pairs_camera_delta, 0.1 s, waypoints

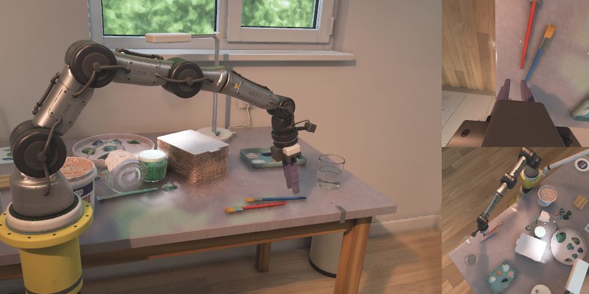R 200 109 1110, 21 88 42, -34 -34 88, 22. Camera 541, 4 -94 -34

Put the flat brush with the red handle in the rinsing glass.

position x=+0 y=-1 z=-1
